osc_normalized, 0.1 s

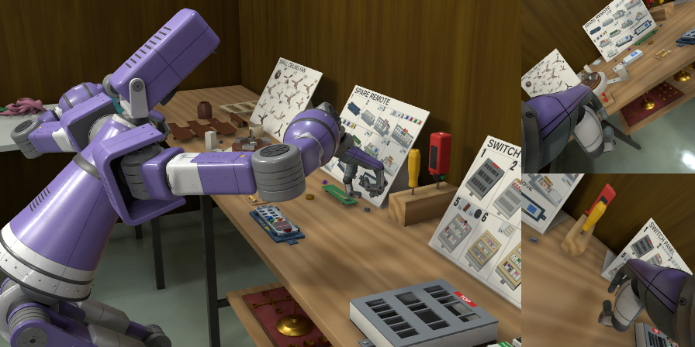R 581 -302 132, -6 -18 -98, 96 -29 0, 9, tips 18 30 106, 18 64 108, 6 44 74, -10 40 66. L 292 438 128, 0 0 -100, -100 9 0, 7, tips 17 -31 106, 18 -63 108, 6 -43 74, -10 -41 66. Base. Camera -245 -1431 696, 41 85 -34, 89 -45 -3

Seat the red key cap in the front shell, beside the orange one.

[0.000, 0.000, 0.000, 0.000, 0.000, 0.000, 0.83, 0.000, 0.000, 0.000, 0.000, 0.000, 0.000, 0.000, 0.000, 0.000, 0.000, 0.000, 0.000, 0.000, 0.000, 0.000, 0.000, 0.000, 0.000, 0.85, 0.000, 0.000, 0.000, 0.000, 0.000, 0.000, 0.000, 0.000, 0.000, 0.000, 0.000, 0.000, 0.040, 0.092, 0.022]
